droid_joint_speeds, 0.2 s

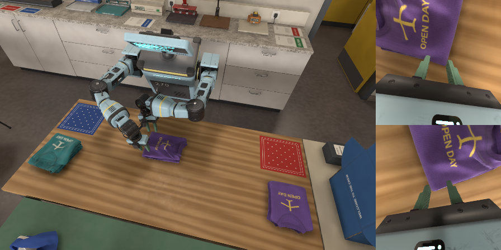R joints 118 18 -99 77 105 -75 -123, 549 -39 864, -13 21 -97, 2 98 21, 40. L joints 114 0 -95 101 79 -99 99, 397 -41 865, 14 21 -97, -3 -98 -22, 40. Torso joints 389. Base. Camera 1199 313 1865, -66 -11 -74, -20 98 4

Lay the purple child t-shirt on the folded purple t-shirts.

[0.01, 0.03, 0.00, 0.03, 0.00, 0.00, 0.00, 0.64, 0.03, -0.02, -0.02, -0.02, 0.03, 0.02, 0.01, 0.64, -0.003, 0.000, 0.000, 0.00]
